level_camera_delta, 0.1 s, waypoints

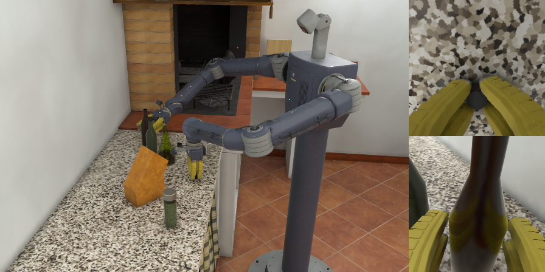R -309 844 1875, -59 24 -77, -79 0 61, 64. L -42 922 1537, 0 100 0, -29 0 96, 8. Camera 932, 0 42 91, 100 0 0

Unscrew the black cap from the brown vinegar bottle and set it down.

R500500500500500500524 L500501500500500500535
